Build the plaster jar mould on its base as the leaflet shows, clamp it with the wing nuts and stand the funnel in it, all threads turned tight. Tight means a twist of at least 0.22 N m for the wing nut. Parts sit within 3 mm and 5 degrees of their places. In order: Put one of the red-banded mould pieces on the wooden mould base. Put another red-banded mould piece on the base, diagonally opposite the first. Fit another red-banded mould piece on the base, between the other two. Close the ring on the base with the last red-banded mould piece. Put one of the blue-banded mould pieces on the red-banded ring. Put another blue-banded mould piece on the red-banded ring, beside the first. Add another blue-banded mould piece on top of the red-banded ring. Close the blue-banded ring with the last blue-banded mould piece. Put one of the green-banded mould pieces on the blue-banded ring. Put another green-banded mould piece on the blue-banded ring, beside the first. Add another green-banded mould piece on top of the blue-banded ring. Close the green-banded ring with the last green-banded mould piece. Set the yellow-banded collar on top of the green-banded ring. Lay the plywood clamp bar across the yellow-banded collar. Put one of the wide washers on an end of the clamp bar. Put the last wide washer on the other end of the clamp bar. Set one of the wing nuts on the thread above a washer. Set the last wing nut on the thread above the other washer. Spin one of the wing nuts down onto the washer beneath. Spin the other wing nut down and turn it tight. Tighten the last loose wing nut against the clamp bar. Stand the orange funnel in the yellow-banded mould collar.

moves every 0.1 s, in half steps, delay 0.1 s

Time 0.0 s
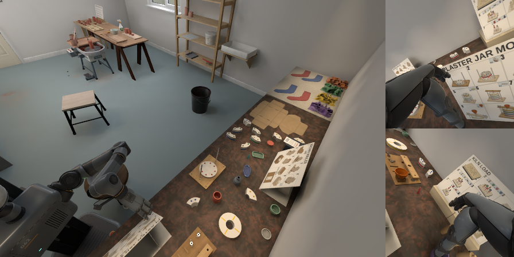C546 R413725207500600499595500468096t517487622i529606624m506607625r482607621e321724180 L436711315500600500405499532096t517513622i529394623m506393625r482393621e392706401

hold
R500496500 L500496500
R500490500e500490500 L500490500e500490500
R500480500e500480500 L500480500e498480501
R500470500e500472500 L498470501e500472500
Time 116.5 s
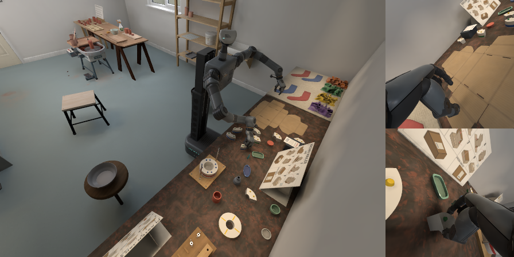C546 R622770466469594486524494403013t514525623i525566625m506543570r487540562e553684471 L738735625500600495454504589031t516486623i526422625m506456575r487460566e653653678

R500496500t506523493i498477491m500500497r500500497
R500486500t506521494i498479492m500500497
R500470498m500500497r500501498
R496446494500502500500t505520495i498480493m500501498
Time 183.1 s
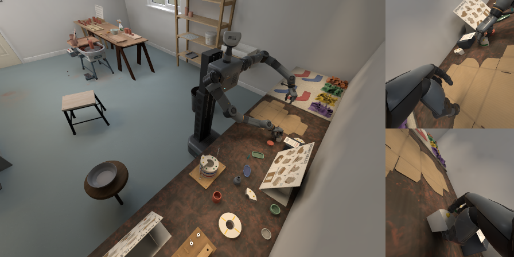C546 R702769495535591478593470523020t515521623i526571624m506544565r487542558e579704498 L750735584499600495470504595031t516486623i526422625m506456575r487460566e676653651

R481440491500508500500t505525493i498473491m500501499r500501499e470486454
R456432476500514500500
R430434461500522500500
R408442448500528500500
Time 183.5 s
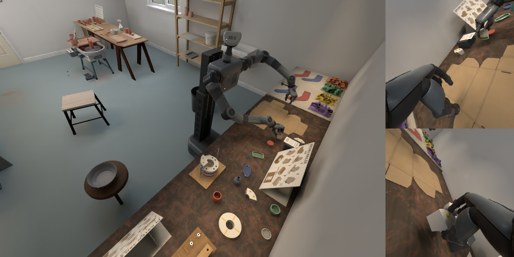C546 R697756492534591475594470517020t516521623i526571625m506545564r486543557e572701488 L750735584499600495470504595031t516486623i526422625m506456575r487460566e676653651

R395454440500532500500t505524494i498474491
R388464436500536502500i498475492e404510475
R388472436500540502500t505523494i498476492e407508482
R388476434500542500500e412508492
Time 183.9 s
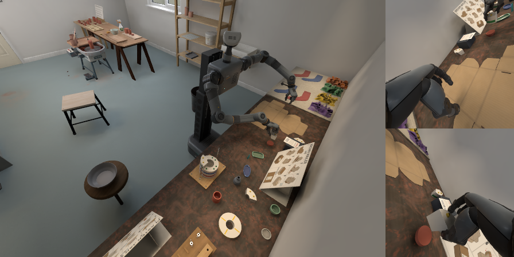C546 R678746481529591469595469498020t516521623i526570625m506545564r486543556e551704480 L749735584499600495470504595031t516486623i526422625m506456575r487460566e676653651

R388478434498546500500e417506501
R388478432498548502500
R388478432500548502500
R388478432500550502500
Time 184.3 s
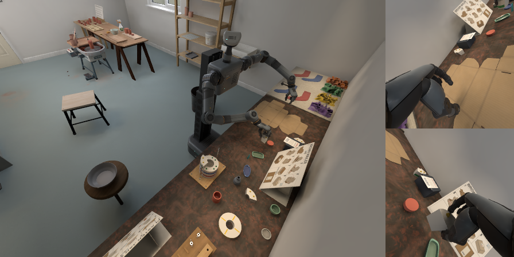C546 R650740464516591461588469463021t516521623i526571625m506545564r486543556e532705479 L749735584499600495470504595031t516486623i526422625m506456575r487460566e676653651

R390478432498550502500e442494506
R390478432498550502500e446490505
R388478430500552502500e451492509
R388478430500552502500e455490508
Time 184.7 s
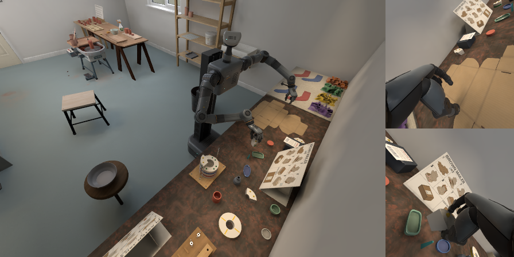C546 R626735450501591458569469434021t516521623i526571625m506545564r486543556e518704481 L749735584499600495470504595031t516486623i526422625m506456575r487460566e676653651

R388478430498550502500e457488508
R388478430498548502500e459486508
R388478430500548502500e461484507
R388476430500546502500e465482507
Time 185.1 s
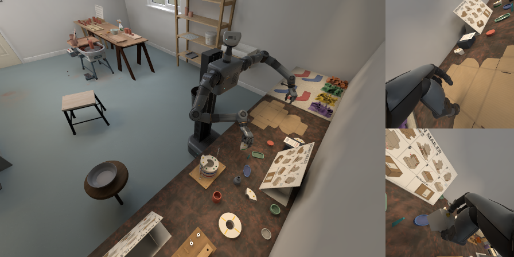C546 R604730436487591460544469416021t516521623i526571625m506545564r486543556e508701483 L749735584499600495470504595031t516486623i526422625m506456575r487460566e676653651

R388478430498544500500e465482507
R385478429498542500500e465480507
R385478429500538502500e465478507
R385478429500534502500e467476507
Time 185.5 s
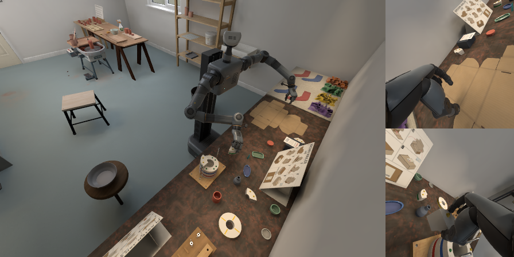C546 R576725420474591467510469405021t516521623i526571625m506545564r486543556e499697485 L749735584499600495470504595031t516486623i526422625m506456575r487460566e676653651

R392482432500530502500e469478508
R403486440500524500500e473480508
R412492447500516500500e471480510
R417498451e468480514
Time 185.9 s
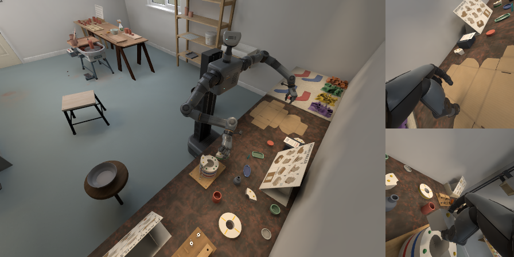C546 R555721407467591474491470405021t516521623i526571625m506545564r486543556e492692486 L749735584499600495470504595031t516486623i526422625m506456575r487460566e676653651

R428508457e472484516
R447522469e482492515
R469530482498500500500e491500511
R487530494e497506506
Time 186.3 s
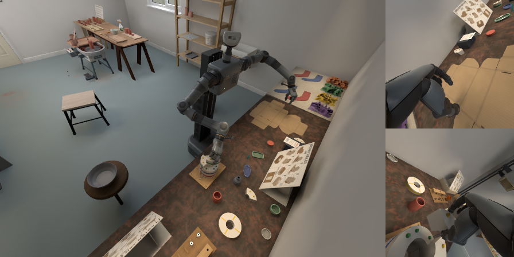C546 R537723396466591476487470406021t516521623i526571625m506545564r486543556e487688489 L749735584499600495470504595031t516486623i526422625m506456575r487460566e676653651

R498522498
R500510502
R500502502
hold
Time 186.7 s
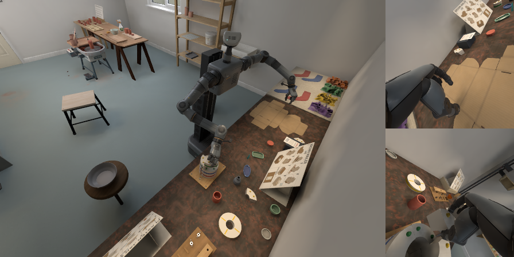C546 R535728395466591475487469406021t516521623i526571625m506545564r486543556e487689490 L749735584499600495470504595031t516486623i526422625m506456575r487460566e676653651

hold
R504506497
R507516495498498498500
R505532495
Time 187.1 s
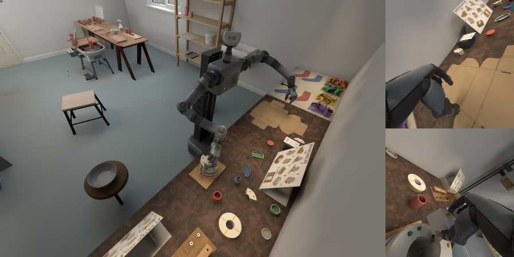C546 R536729395466591475487469406021t516521623i526571625m506545564r486543556e487690490 L749735584499600495470504595031t516486623i526422625m506456575r487460566e676653651

R500544498
R496540503
R495530505
R497520504
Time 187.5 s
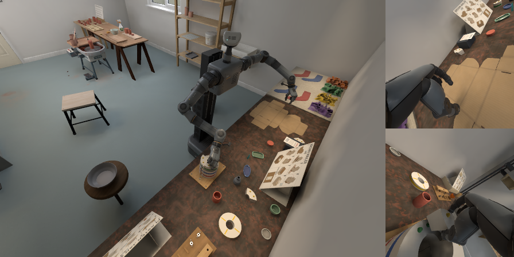C546 R535738395467591474488469406021t516521623i526571625m506545564r486543556e488693491 L749735584499600496470504595031t516486623i526422625m506456575r487460566e676653651

R498514502
R498512502
R498508500
R500504500
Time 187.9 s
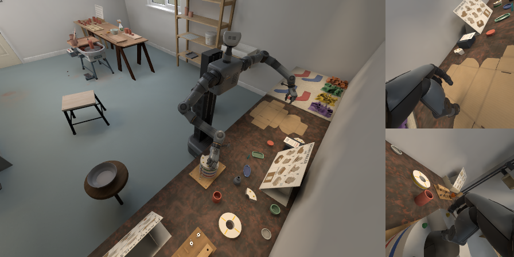C546 R535741395467591474488469406020t516521623i526571625m506545564r486543556e488694492 L749735584499600495470504595031t516486623i526422625m506456575r487460566e676653651

hold
hold
R500502502
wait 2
Rt504518496i498481494
Rt501506499i499493499
Rt500499500i500501500
Rt500498500i500501500
Rt500498500i500501500
